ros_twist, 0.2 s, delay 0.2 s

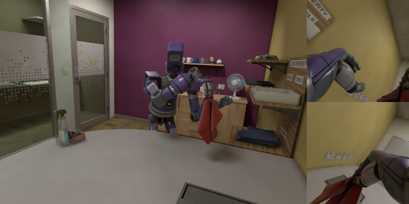R 659 -11 422, 52 3 -86, 85 -18 50, 0, tips 15 39 125, 21 51 126, 4 51 126, -13 47 121. L 544 181 354, 79 -61 5, -47 -66 -59, 38, tips 15 -20 124, 21 -73 125, 4 -73 125, -12 -74 122. Base. Camera 1567 -659 617, -93 31 -22, 30 95 4

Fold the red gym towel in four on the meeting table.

right_twist: {linear: {x: 0.000, y: 0.000, z: 0.000}, angular: {x: 0.00, y: 0.00, z: 0.00}}
right_gripper: {position: 0.000}
right_thumb: {thumb_x: 0.000, thumb_y: 0.000, thumb_z: 0.000}
right_index: {index_x: 0.000, index_y: 0.000, index_z: 0.000}
right_middle: {middle_x: 0.000, middle_y: 0.000, middle_z: 0.000}
right_ring: {ring_x: 0.000, ring_y: 0.000, ring_z: 0.000}
left_twist: {linear: {x: 0.000, y: 0.000, z: 0.000}, angular: {x: 0.00, y: 0.00, z: 0.00}}
left_gripper: {position: 0.038}
left_thumb: {thumb_x: 0.000, thumb_y: 0.000, thumb_z: 0.000}
left_index: {index_x: 0.000, index_y: 0.000, index_z: 0.000}
left_middle: {middle_x: 0.000, middle_y: 0.000, middle_z: 0.000}
left_ring: {ring_x: 0.000, ring_y: 0.000, ring_z: 0.000}
cmd_vel: {linear: {x: -0.020, y: -0.035}, angular: {z: -0.48}}
